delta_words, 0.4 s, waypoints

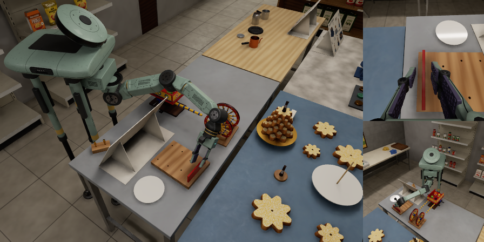R 79 1030 765, -37 80 -47, -79 0 62, 34. Base. Camera 1140, 0 70 71, 100 0 0

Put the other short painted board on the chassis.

R down 43 away 1 tipaway 0 B500500500
